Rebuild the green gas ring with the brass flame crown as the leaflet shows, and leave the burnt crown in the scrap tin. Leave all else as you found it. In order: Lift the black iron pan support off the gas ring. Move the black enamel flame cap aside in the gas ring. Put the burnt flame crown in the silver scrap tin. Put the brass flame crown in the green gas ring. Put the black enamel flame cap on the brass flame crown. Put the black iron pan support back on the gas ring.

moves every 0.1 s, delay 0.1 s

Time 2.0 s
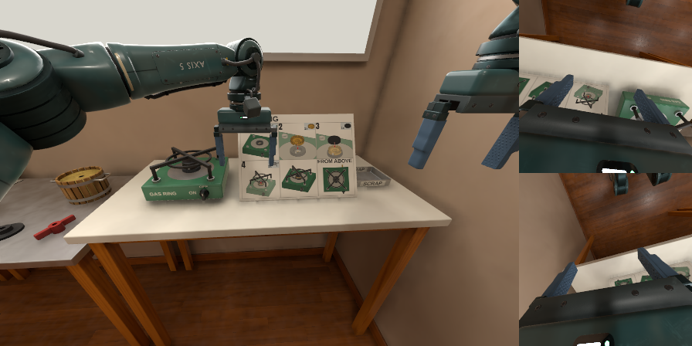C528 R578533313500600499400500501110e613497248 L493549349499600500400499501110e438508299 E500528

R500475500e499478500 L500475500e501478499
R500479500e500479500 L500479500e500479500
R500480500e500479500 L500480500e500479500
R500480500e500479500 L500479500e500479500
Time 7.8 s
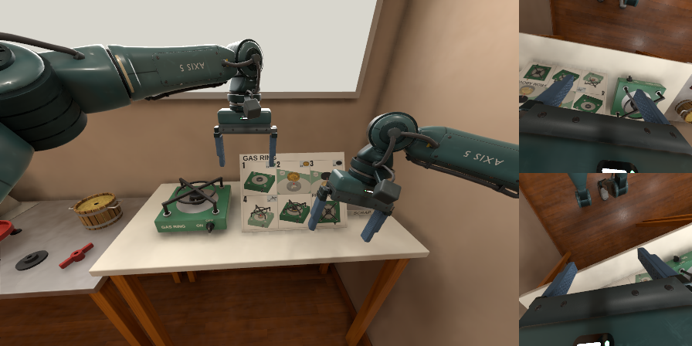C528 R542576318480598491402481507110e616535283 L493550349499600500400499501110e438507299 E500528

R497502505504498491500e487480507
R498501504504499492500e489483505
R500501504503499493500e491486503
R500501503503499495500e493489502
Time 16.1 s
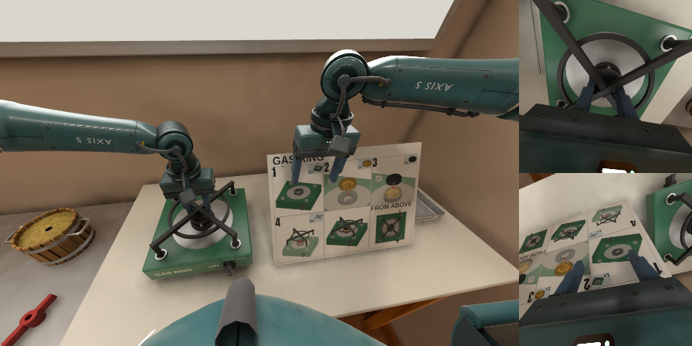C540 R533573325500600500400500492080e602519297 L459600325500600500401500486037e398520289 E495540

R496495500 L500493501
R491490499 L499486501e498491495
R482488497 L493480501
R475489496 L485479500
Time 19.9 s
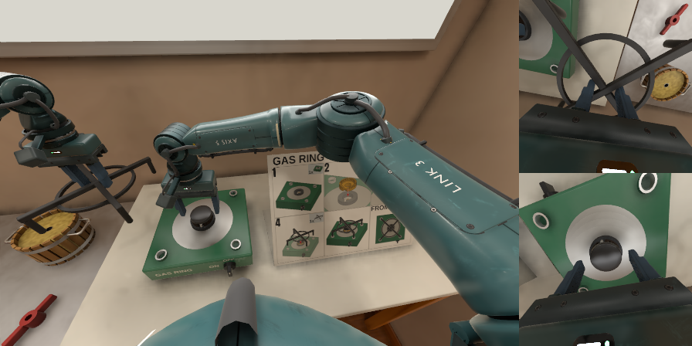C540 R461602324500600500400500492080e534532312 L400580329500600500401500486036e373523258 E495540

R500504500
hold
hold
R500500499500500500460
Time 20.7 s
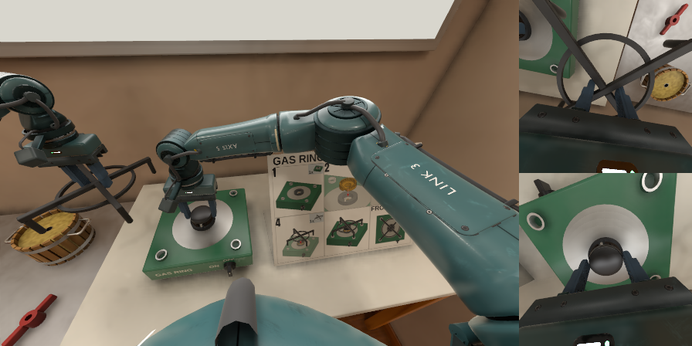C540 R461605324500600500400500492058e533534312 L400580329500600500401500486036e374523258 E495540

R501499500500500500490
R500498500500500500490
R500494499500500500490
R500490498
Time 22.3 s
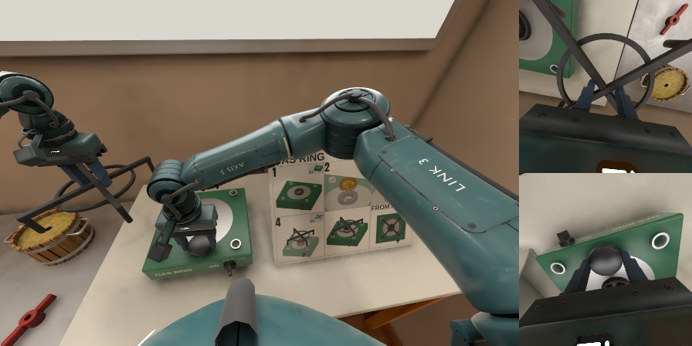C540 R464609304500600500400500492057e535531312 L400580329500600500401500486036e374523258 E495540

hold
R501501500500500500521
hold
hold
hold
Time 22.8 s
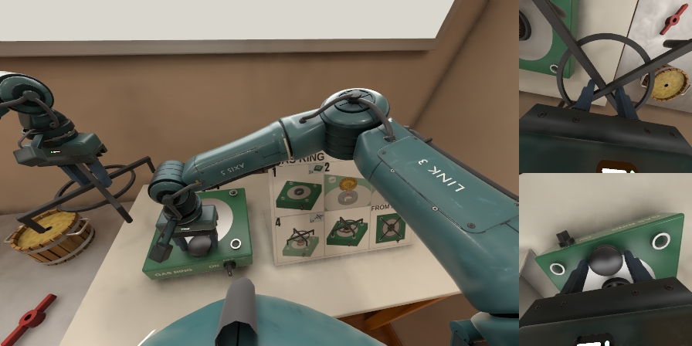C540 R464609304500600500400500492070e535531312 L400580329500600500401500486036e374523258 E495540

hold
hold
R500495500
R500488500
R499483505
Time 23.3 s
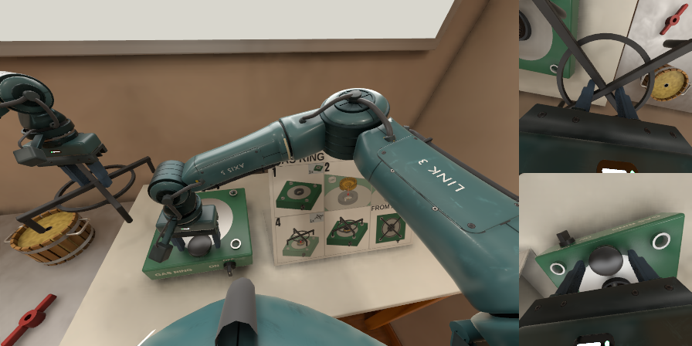C540 R464609304500600500400500492078e535531312 L400580329500600500401500486036e374523258 E495540

R498483515
R496487529
R494493542
R494502541
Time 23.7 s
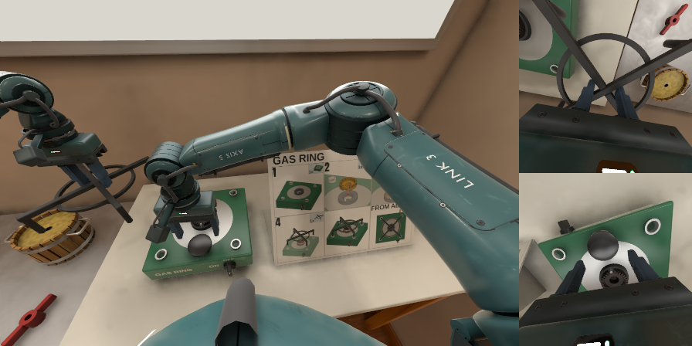C540 R463602311500600500400500492078e536529312 L400580329500600500401500486036e374523258 E495540

R496510530
R498513516
R499511506
R500506501
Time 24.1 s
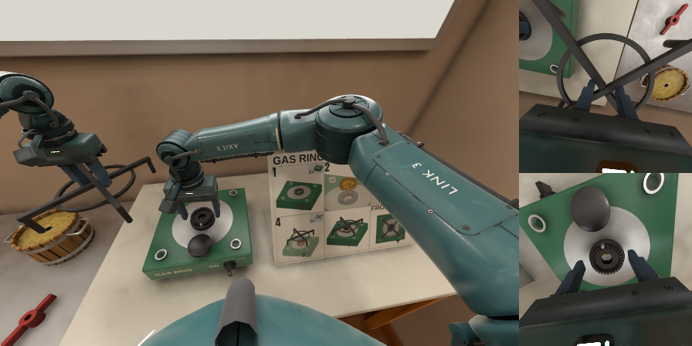C540 R461605324500600500400500492078e533534312 L400580329500600500401500486036e374523258 E495540

hold
hold
hold
R500500500500500500460
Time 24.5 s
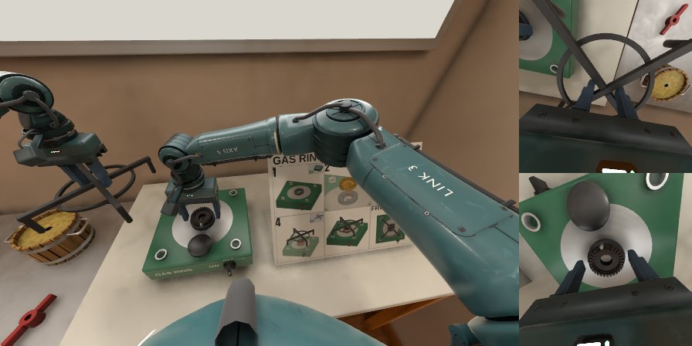C540 R461607324500600500400500492078e533535312 L400580329500600500401500486036e374523258 E495540

R500500500500500500460
R500500499500500500460
R500500499500500500460
R501500499500500500490
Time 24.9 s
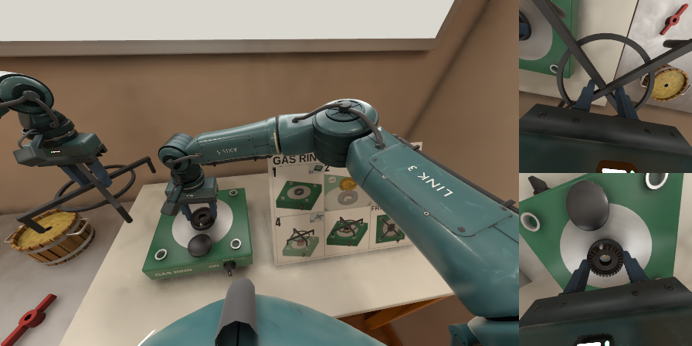C540 R461607324500600500400500492058e533535312 L400580329500600500401500486036e374523258 E495540

R501500499500500500490
R501499500500500500490
R501493499
R502485499
R506476496
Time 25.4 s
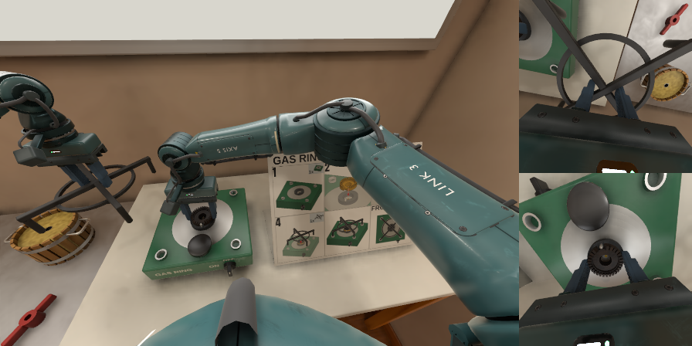C540 R461605324500600500400500492058e533534312 L400580329500600500401500486036e374523258 E495540

R512471493500501500500
R524468488500502500500
R536468485500502500500e536472502
R542467486500503500500
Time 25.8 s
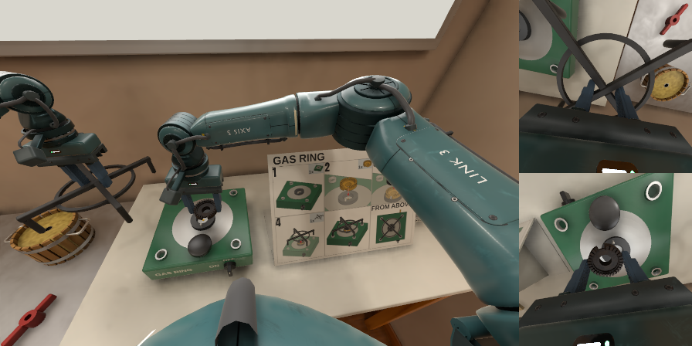C540 R468593321500600500400500494058e540527313 L400580329500600500401500486036e374523258 E495540

R545467489500503499500
R546468493499503499500
R547469496499504500500
R549472498500504500500
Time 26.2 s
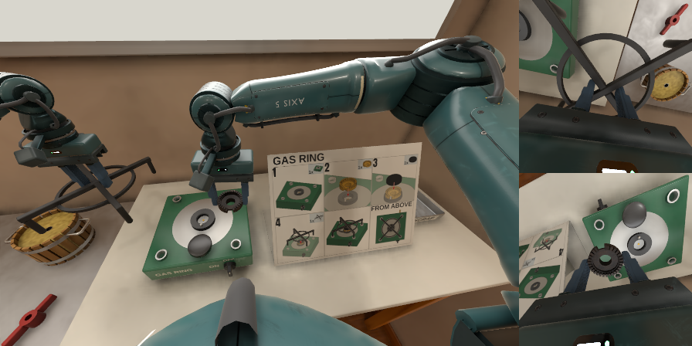C540 R487580317500600500400500498058e559517312 L400580329500600500401500486036e374523258 E495540

R551476499500504500500
R553482501500504499500e550493484
R555487503499504499500e550497481
R556491503499505499500e550502479
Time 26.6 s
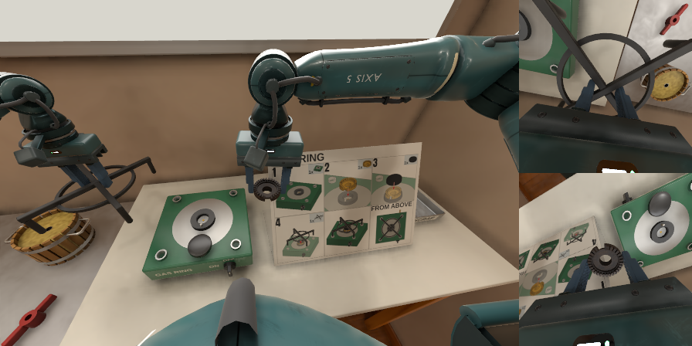C540 R508571317500600501400500504058e580513306 L400580329500600500401500486036e373523258 E495540

R557494504500505500500e549507477
R557495505500505500500e547509474
R556494506500505500500
R556494507500505499500
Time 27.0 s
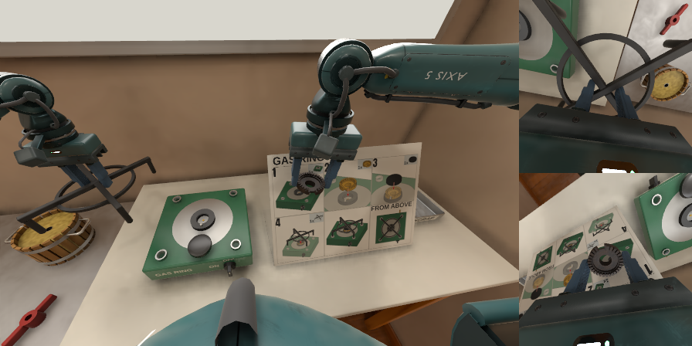C540 R531569318499600500401499511058e601515296 L399580329500600500401500486036e373523258 E495540

R556493507500505499500
R556493508500505499500
R556493509500505500500e528512469
R556494509500506500500
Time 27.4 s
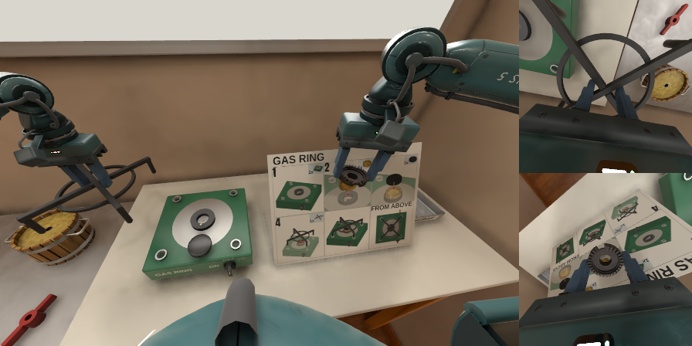C540 R554566321500600500402500518058e616522284 L399580329500600500401500486036e373523258 E495540

R555494510500506500500
R555494511500505499500
R555493512500505499500
R555493512500505499500
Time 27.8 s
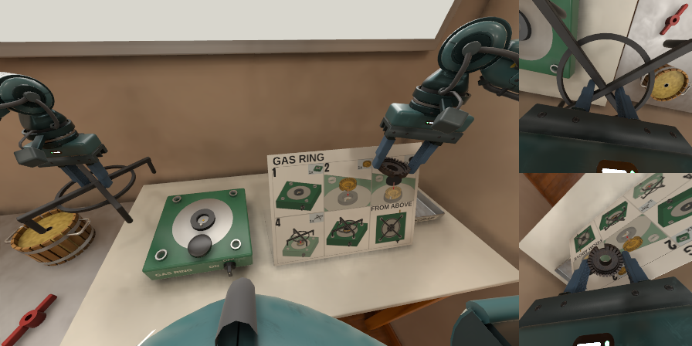C540 R577563326500600500403500526058e625527272 L399580329500600500401500486036e373523258 E495540

R555493513500506500500
R554494514500506500500
R554494515500505499500e502499494
R554493516500505499500
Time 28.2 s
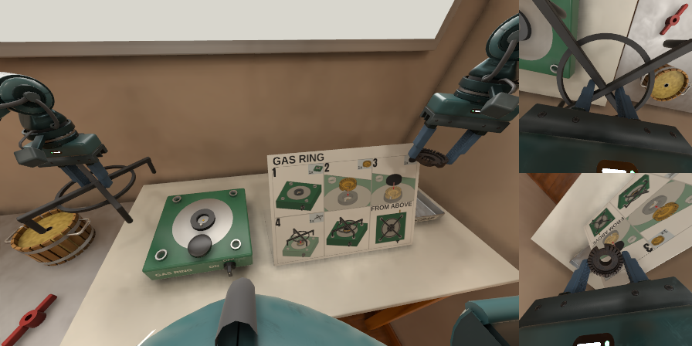C540 R600561331499600500406499533058e628531266 L399580329500600500401500486036e373523258 E495540

R553493518500505499500
R551497519500505500500
R547502520501504499500
R537515518501504499500
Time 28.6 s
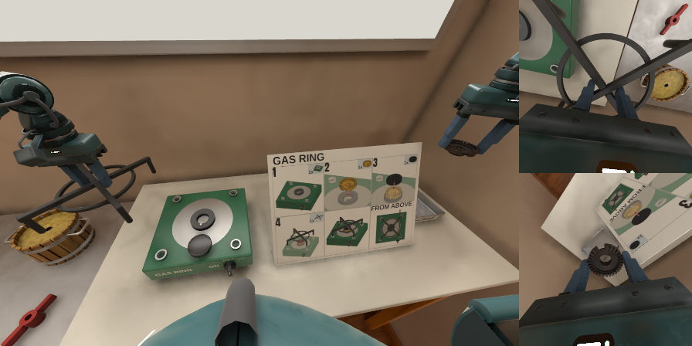C540 R622559338499600499408499540058e628530267 L400580329500600500401500486036e373523258 E495540

R526530514500504499500
R518543512500504499500
R513550511501504500500
R510554510501504500500
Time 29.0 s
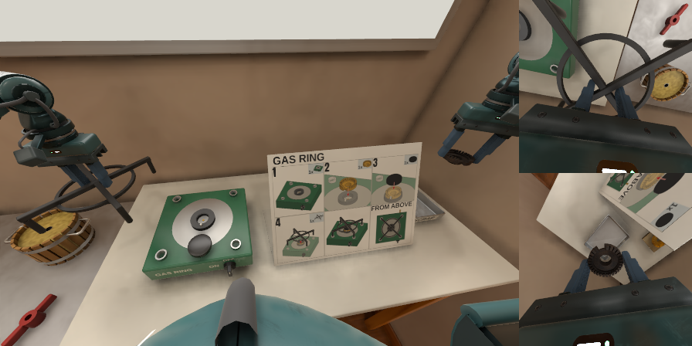C540 R632573344500600499411500545058e627532270 L400580329500600500401500486036e373523258 E495540

R509554510501504500500
R508554510500503500500e496508509
R507554510500503500500
R507550510
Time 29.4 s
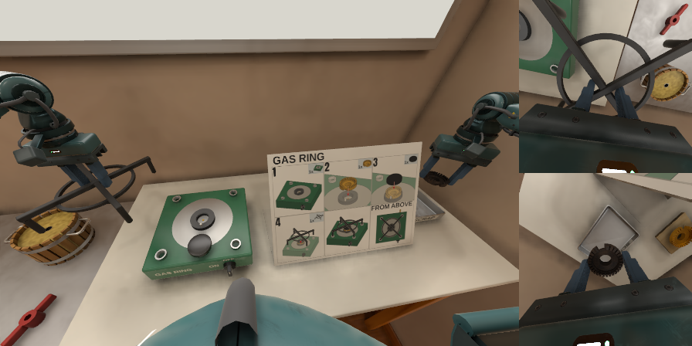C540 R636595348500600499413500550058e626536273 L400579329500600500401500486036e373523258 E495540

R507546508501502500500
R505534505
R502521503
R500509501
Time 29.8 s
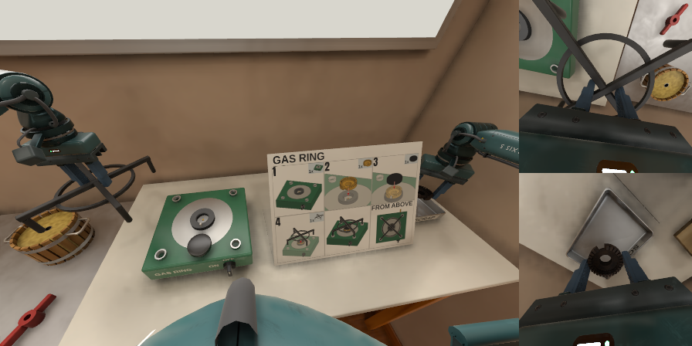C540 R638613350500600500414500552058e624541278 L399579329500600500401500486036e373523258 E495540

hold
hold
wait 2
R502504496
R503509493
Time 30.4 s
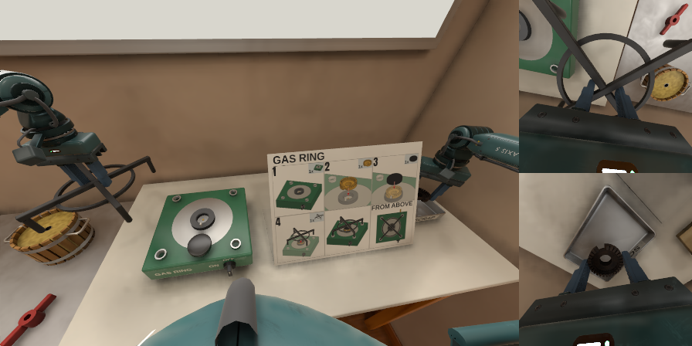C540 R638614351500600500414500552058e623542279 L400579329500600500401500486036e374523258 E495540

R503514494
R501516498
R500515500
R500512500
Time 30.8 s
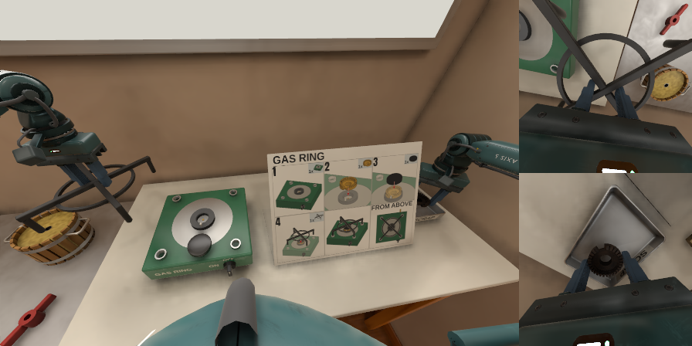C540 R639619349500600500414500552058e624544278 L400579329500600500401500486036e373523258 E495540

R500508499
R500506500
hold
hold
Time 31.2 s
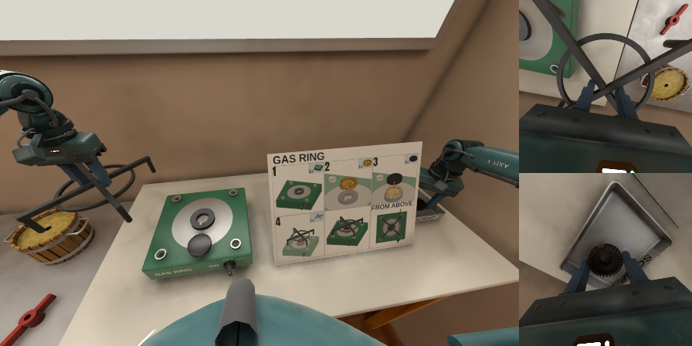C540 R639623349500600500414500552058e623545279 L400579329500600500401500486036e374523258 E495540

hold
R501500499500501500520
hold
R500500500500500500500
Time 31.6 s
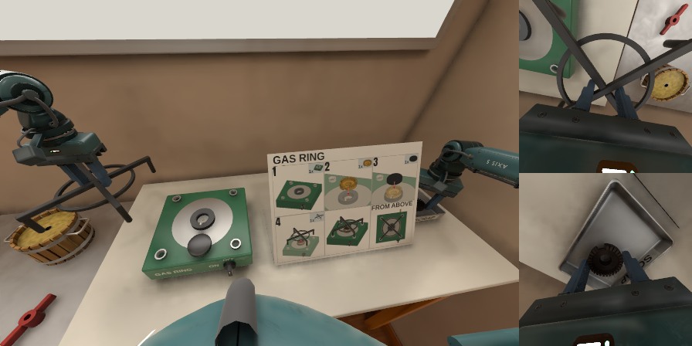C540 R639624349500600500415500552064e623545279 L400579329500600500401500486036e374523258 E495540

R500500500
R500499500
R500493499
R500485500
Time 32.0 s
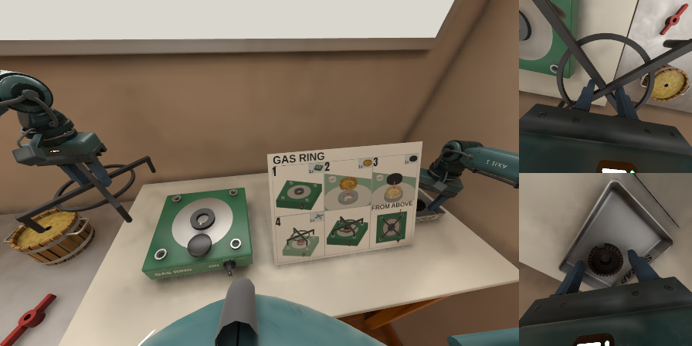C540 R639624349500600500415500552078e623545279 L400579329500600500401500486036e374523258 E495540

R498473502500501500500
R495462505500502500500
R491453509500503500500
R488450511500503500500e496483506
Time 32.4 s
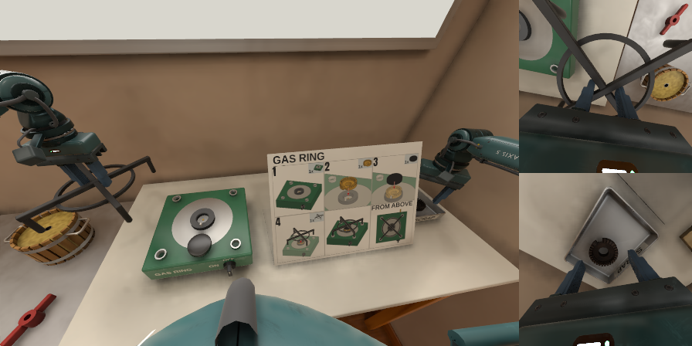C540 R638613350500600500415500553078e624542278 L400579329500600500401500486036e374523258 E495540

R486449513500504500500e493480510
R486451512499505500500
R484457513499505500500
R481463515500505500500
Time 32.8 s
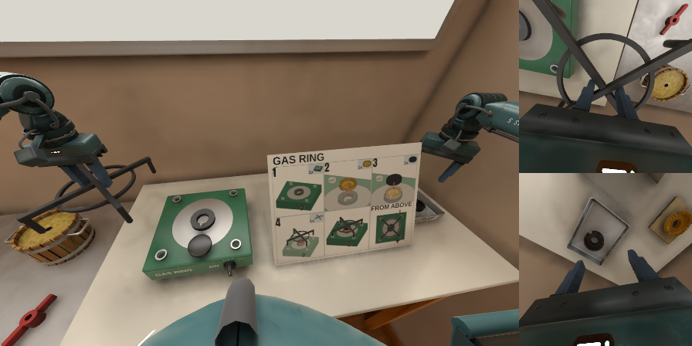C540 R632593355500600500419500558078e622535281 L400580329500600500401500486036e374523258 E495540

R474466519500506500500
R467467521500507500500
R462467520500507500500
R461467518500507500500
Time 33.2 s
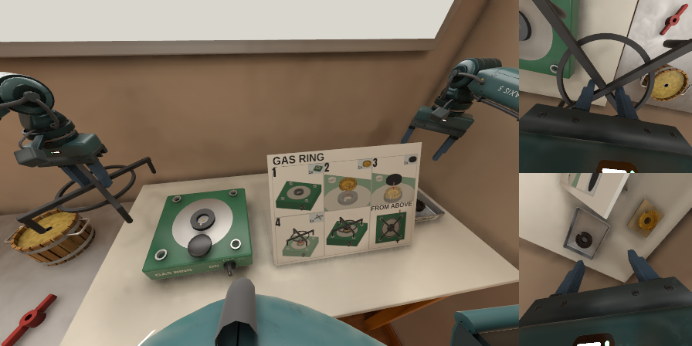C540 R622577363500600500424500565078e615529289 L400580329500600500401500486036e373523258 E495540

R461467514500506500500
R460469510500506500500
R461475506500506500500
R461482501500506501500
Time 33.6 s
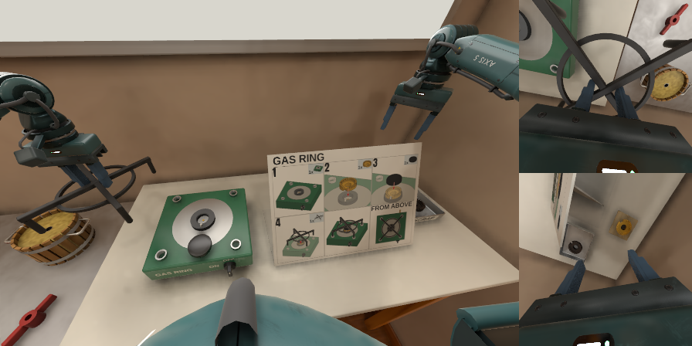C540 R605564370501600500431500572078e605523296 L400580329500600500401500486036e374523258 E495540

R457487496500505501500
R452488492500505500500e494488499
R450489487500505500500
R451489482500505500500
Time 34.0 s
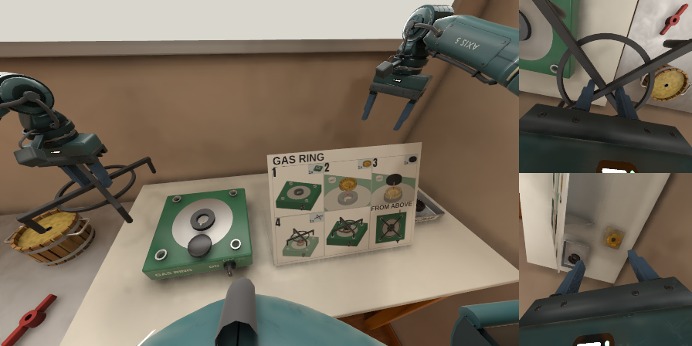C540 R589558370500600500436500577078e601519297 L400580329500600500401500486036e373523258 E495540

R456490479500505501500
R461491479500504501500
R472493483
R483495489500501500500
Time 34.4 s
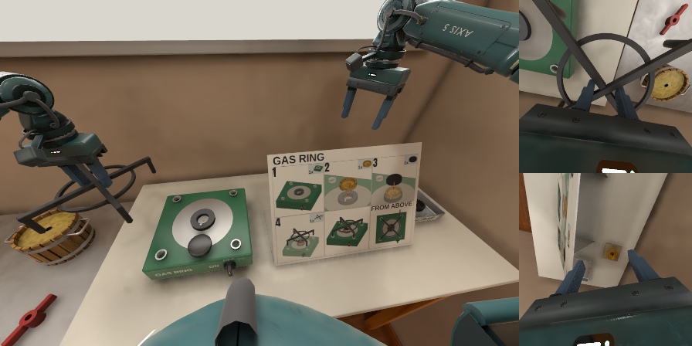C540 R569553363501600500442500581078e601515296 L400580329500600500401500486036e374523258 E495540

R493498494
hold
hold
hold
